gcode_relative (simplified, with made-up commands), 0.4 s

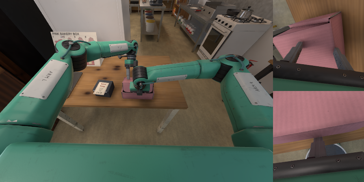R 498 -13 88, 24 -2 -97, -3 -100 1, 0. L 640 48 109, -55 0 -83, 75 -44 -49, 79. Base. Camera 130 1 578, 62 1 -78, 2 -100 0

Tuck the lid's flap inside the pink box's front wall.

T1 G91 G1 X16.7 Y-0.6 Z3.3 A0.0 B-0.5 C0.1 S0.0
T2 G91 G1 X-2.0 Y-0.1 Z-3.1 A-0.1 B-4.7 C0.0 S79.8
